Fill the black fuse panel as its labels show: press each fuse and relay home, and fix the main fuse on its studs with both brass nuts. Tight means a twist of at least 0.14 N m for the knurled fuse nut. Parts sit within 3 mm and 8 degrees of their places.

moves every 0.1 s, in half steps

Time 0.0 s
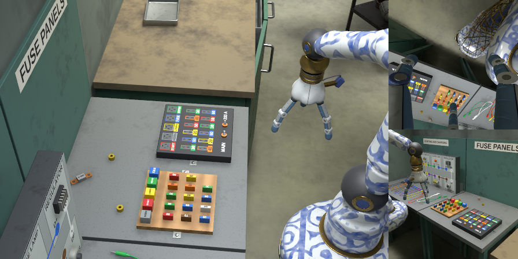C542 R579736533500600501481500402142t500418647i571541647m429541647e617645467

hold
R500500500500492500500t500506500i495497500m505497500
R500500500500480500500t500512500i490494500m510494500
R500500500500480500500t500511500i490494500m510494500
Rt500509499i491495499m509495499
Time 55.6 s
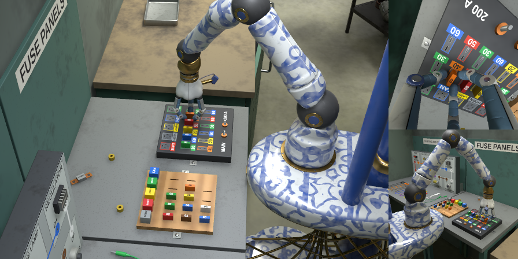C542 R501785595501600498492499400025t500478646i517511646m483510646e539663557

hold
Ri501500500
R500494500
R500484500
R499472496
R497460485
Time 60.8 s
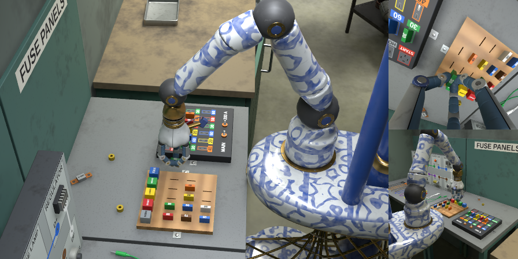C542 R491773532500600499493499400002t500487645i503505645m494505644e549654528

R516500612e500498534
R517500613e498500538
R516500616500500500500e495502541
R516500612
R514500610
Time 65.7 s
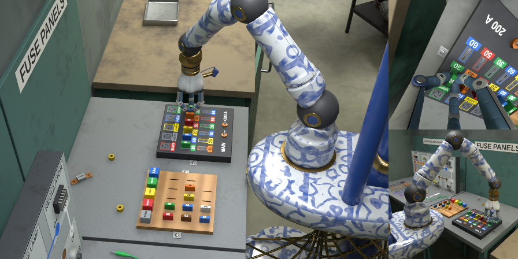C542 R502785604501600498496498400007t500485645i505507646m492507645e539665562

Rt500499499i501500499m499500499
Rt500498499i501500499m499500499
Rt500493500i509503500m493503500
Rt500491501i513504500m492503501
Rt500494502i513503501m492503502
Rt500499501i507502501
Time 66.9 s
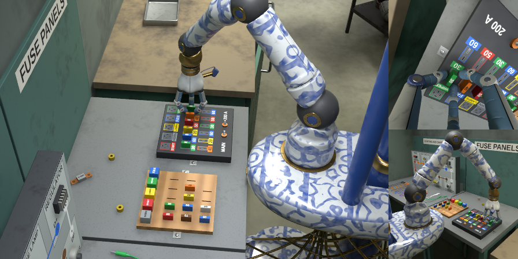C542 R502785604501600498496498400027t500478647i518511647m482511646e539665562

R501472494
R501460484
R499460461
R499468430
R500482407
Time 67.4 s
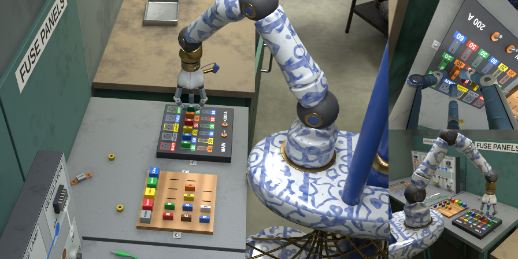C542 R502776595501600498496498400027t500478647i518511647m482511646e544659555

R500492397e519476444
R500498392500502500500
R501500391
R501500391
R500498392
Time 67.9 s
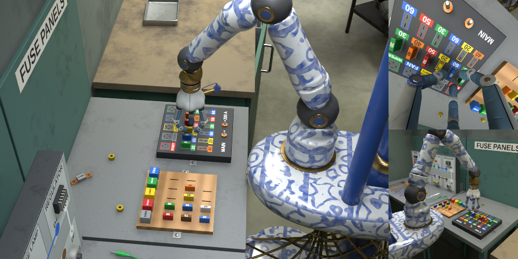C542 R502775567500600499495499400027t500478647i518511647m482511646e550653541

R500498392
R501500391500502500500
R501500391
R501500391
R500502392
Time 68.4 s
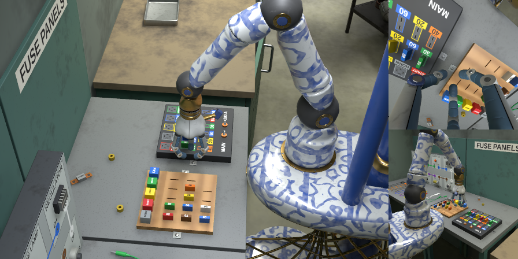C542 R502775537500600499494499400027t500478647i518511647m482511646e554651531

R499506398e499504457
R499516415
R501526443
R501528470
R499526488
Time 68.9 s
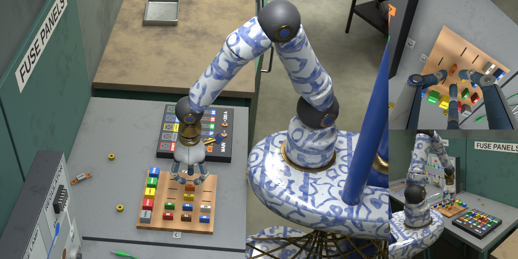C542 R501780518501600499494499400027t500478647i518511647m482511646e551654522

R500518497
R501512502
R501506502
hold
hold
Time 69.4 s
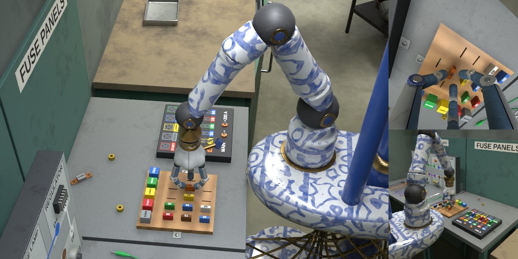C542 R501783518500600499494499400027t500478647i518511647m482511646e549655522

hold
R498506501500502500500
R498514501
R500520500
R502520499t500503500i498499500m502499500
R500516500t500505500i496498500m504498500
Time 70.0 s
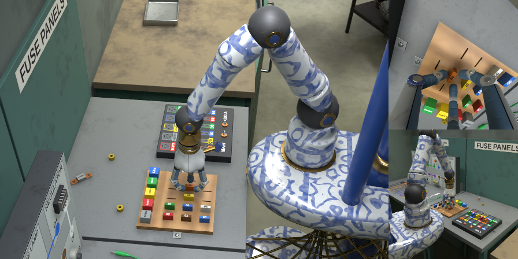C542 R501787518501600499493499400026t500479647i518511647m482511646e546657521

R500512500t500505500i496497500
R500506500t500505500i496497500m504498500
Rt500505500i496497500m504498500
Rt500505500i495498500m504498500
Rt500500499i499500500m501499500
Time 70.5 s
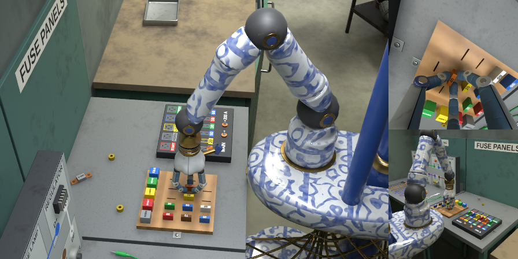C542 R501789518500600499493499400014t500486647i513508647m487509647e545657521

Rt500514492i483490488m516489489
R500498500t500528481i468480472m531481473
R500490500t500536472i462476458m537477459
R500476500t500536472i469477466m533478464
R501456502t500534474i468478464
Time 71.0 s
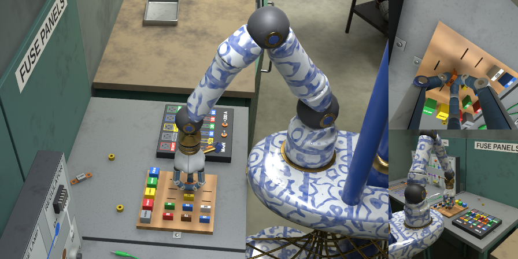C542 R501786518500600499493499400003t500488645i504506643m494506642e547656521

R501440509
R505440524
R510450542
R516472567
R519488589
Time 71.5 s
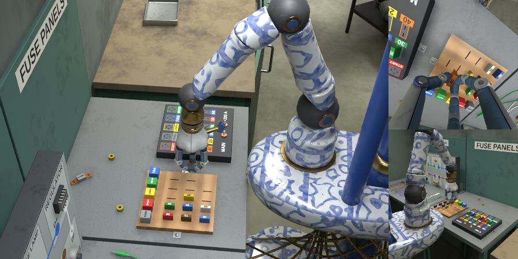C542 R503773527500600498493498400003t500488645i504506643m494506643e558650528

R523498601
R525500605
R523504601
R520508594
R515520566
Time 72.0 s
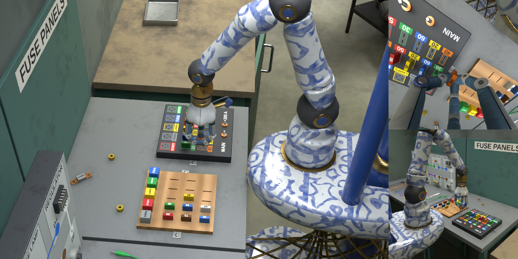C542 R510774554500600498493498400003t500488645i504506643m494506643e559649537

R509530537e472512505
R503530515
R501524504
R500516500
R500510500
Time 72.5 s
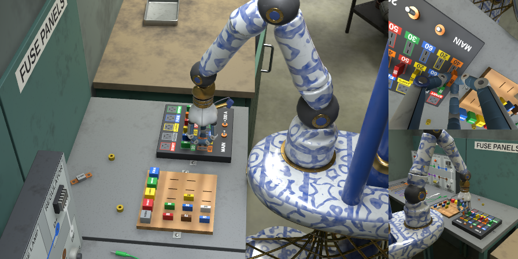C542 R511780559500600499493499400003t500488645i504506643m494506643e553652538

hold
hold
hold
R502504499503502500500
R502508499504502499500
R500508500
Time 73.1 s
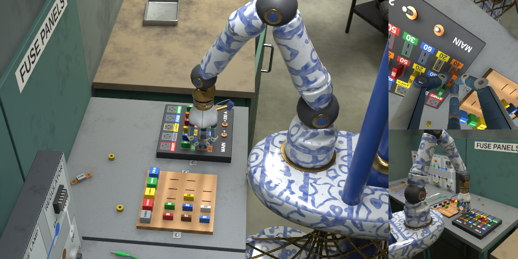C542 R511782559501600501492501400003t500488645i504506643m494506643e552652538

R500508500
R501506502
R500504500
R500504500
hold
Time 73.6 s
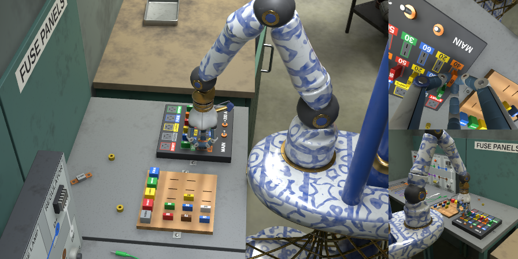C542 R511783559501600501492501400003t500488645i504507643m494506643e551653538

hold
R500508500
R500516500
R501520502
R503520500m532478465
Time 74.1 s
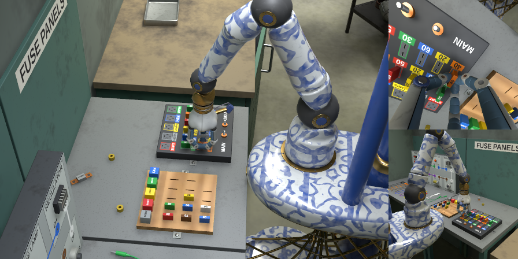C542 R511785559501600501492501400003t500489644i504507643m495507642e549653538

R502524499
R500524500
R502520499500500500500
hold
hold
R502518499
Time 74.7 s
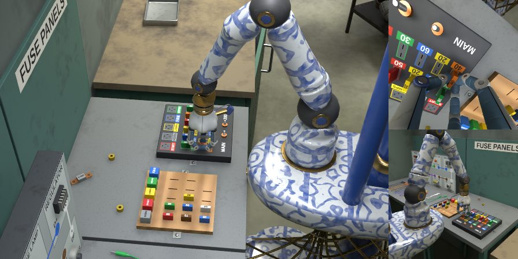C542 R511786559500600501492501400003t500489644i504507643m495507642e548654538

R502510499
R502502499
R502498499
R502496499
hold
Ri468477463
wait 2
Rt500518489i481486484m519487485
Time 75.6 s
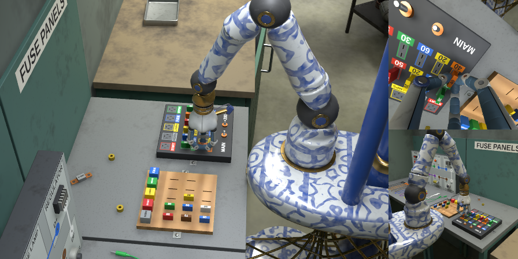C542 R511786559500600501492501400003t500489644i504507643m495507642e548654538

Rt500499500i499500500m501500500
Ri501500500m499500500
Rt500499500i501501500m499501500
Rt500500499i501501499m499501499
Rt500499499i501501499m499501499
Rt500497499i502501499m498501499
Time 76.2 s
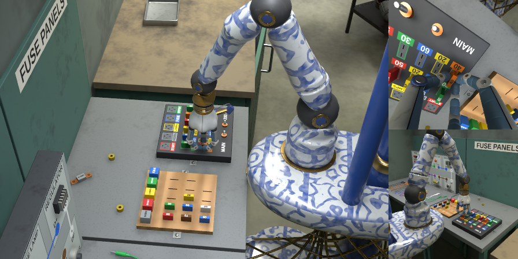C542 R511786559500600501492501400010t500485644i507509643m492509643e549654538

Ri502501500m498501500
Rt500498500i503501501m498501501
Rt500498501i507501502m495501502
Rt500497502i508501503m493501503
R500498500t500497502i507501503m493500503
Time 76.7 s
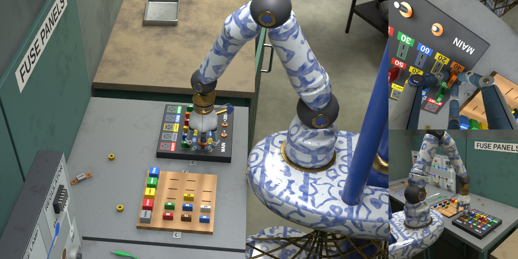C542 R511786559500600501492501400020t500481645i514511645m486510645e549654538

Ri505500502m495500502
Rt500498501
R500494500
R500484500
R499472496
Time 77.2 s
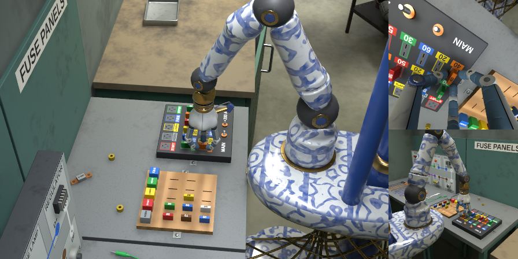C542 R511783559500600501492501400025t500479647i518510647m482510646e550653538

R497462485m499500500
R491460463
R486470432
R481482408
R477492396497500500500
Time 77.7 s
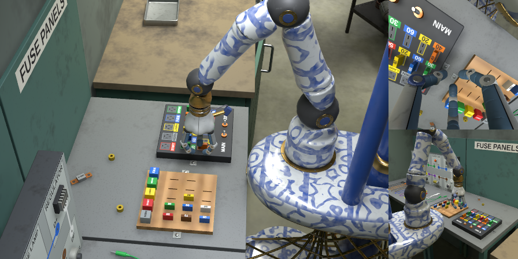C542 R507775542500600501492501400026t500479647i518510647m482510646e558650532

R479498395
R479500395
R479502395498498501500e489510457
R479508397e484514453
R482516412
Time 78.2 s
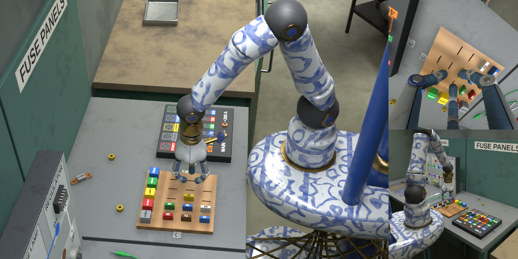C542 R502777514500600501493501400026t500479647i518510647m482510646e555652521

R489526444497500500500
R494530470
R496526491
R499518498
R501512502
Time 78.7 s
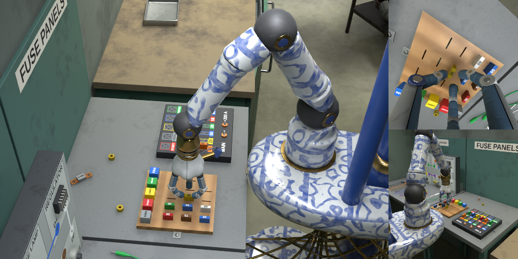C542 R500783508501600499493499400026t500479647i518510647m482510646e549656517

R501506502
hold
hold
R500506500498500501500
R500516500
R500520500
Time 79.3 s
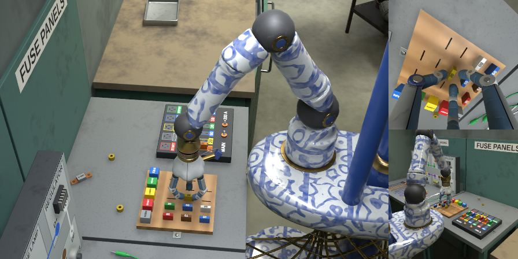C542 R500785508500600499493499400026t500479647i518510647m482510646e548657517

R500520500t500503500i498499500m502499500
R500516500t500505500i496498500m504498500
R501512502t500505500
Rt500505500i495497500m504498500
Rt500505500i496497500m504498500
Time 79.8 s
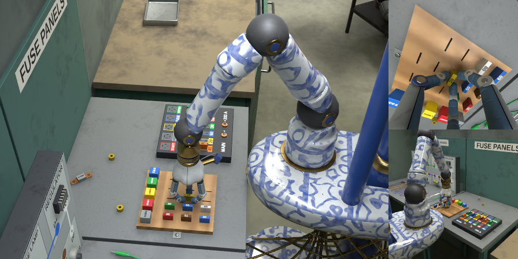C542 R501789509500600499493499400017t500484647i514508647m485508646e545658516

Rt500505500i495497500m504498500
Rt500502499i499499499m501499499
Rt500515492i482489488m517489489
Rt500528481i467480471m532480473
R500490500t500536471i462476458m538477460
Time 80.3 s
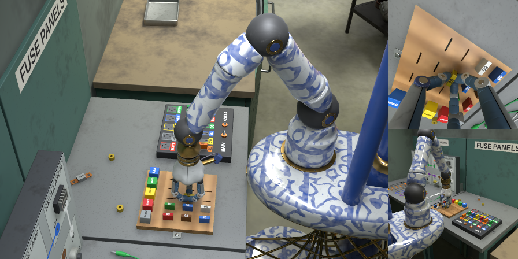C542 R501789509500600499493499400003t500487646i505506643m494506643e545658516

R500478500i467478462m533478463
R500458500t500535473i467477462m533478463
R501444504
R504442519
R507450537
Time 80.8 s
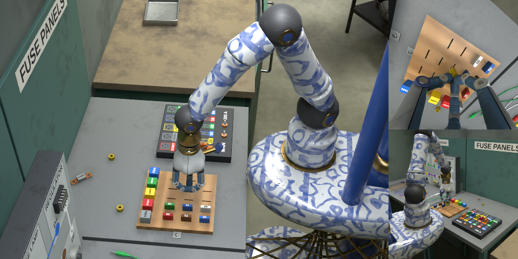C542 R501778510500600498493498400001t500492643i504507644m495507643e553653520

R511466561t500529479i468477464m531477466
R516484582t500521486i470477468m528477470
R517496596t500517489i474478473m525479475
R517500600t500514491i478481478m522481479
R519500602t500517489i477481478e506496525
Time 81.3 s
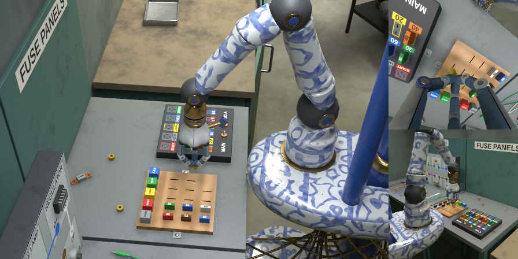C542 R505773532500600498493498400000t500494643i504507644m495507644e559649530

R519500602i476482477m523483478
R519500602t500520486i475482477m524483478
R519500602t500522485i475482476m525483477
R516504594t500523484i474482475m525483476
R515510583t500523483i473482474m526483475
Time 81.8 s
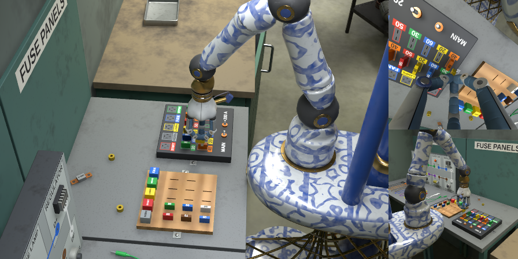C542 R510774559500600498493498400000t500492644i504505644m494505643e558649537

R510522559t500524482i473482472m527483474
R506532533t500525482i472482472m527483474
R503530510t500526481i472481471m528482473
R501522502t500526480i471481470m529482472
R500512500t500527480i470481469m529482471
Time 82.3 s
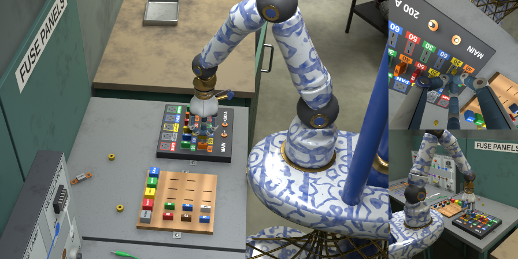C542 R512780568500600499493499400000t500491645i504504643m495504642e552652541

R500512497t500528478m530482470
Rt500529477i470481468
Rt500531476i469482468m530483470
Rt500532475i469482467m531483469
Ri468482466m531483468
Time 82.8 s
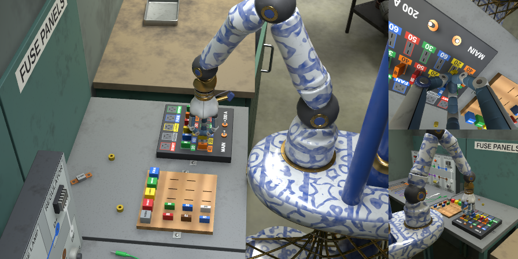C542 R512781568500600499493499400000t500489645i504502642m495502641e552652542

Rt500533474i468482465m532483467
R499504496502500499500t500533473
R499504496504500499500i467482465
R500502493509500499500
R500502490514500500500
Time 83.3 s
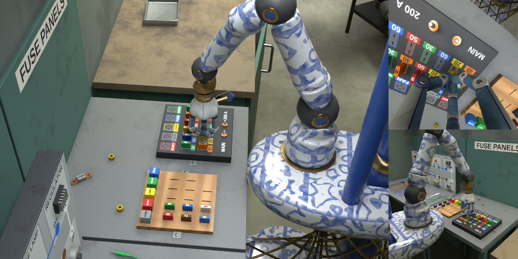C542 R512781567501600504493504400000t500489645i504502642m495502641e552652540

R499502488519500499500
R500502486522500497500
R500504486525500497500
R500504486526500499500
R500504486526500499500
